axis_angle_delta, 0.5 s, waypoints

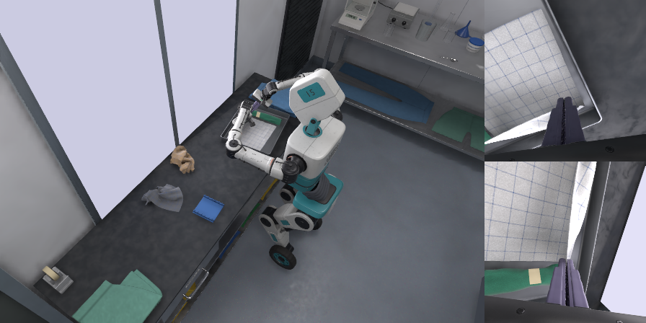R 576 -219 88, 44 10 -89, 87 18 45, 2. L 530 1 79, 21 -2 -98, 11 99 0, 3. Base. Camera -290 1231 1639, 33 -53 -78, -81 -58 6

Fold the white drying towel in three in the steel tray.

right position: -2.4 -0.4 -2.7; rotation: 0.08 -1.00 0.00 3.2; gripper: 0.0
left position: -2.0 -0.4 -2.4; rotation: 0.34 0.72 -0.61 3.7; gripper: 0.0
